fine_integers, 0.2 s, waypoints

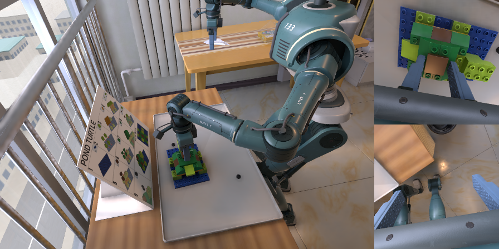R 420 -220 255, 0 0 -100, 0 -100 0, 110. L 453 391 86, 0 0 -100, 42 -91 0, 38. Base. Camera 286 943 700, 20 -74 -64, -98 -19 -8
41981,-21963,25504,-31413,6,-5,11000,45334,39068,8610,-30673,-6700,72,3773,0,0,0

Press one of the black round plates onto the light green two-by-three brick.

41985,-21964,25502,-31412,10,-8,11000,44739,39193,10310,-30683,-6564,8,3704,-38,-1,3
